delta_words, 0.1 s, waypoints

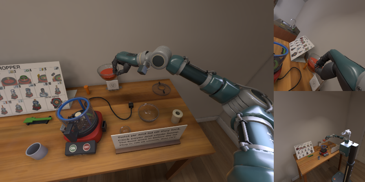R -98 273 441, -53 82 20, -74 -56 38, 0, tips 17 37 123, 24 50 125, 6 52 125, -10 43 55, -22 42 51. Base. Camera 557, 0 67 74, 100 0 0

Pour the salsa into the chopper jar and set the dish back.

R left 54 down 1 near 58 tipnear 1 ccw 4 tipleft 1 open 1t510544471i491475486m497475480r499499500l501499501 B499500500
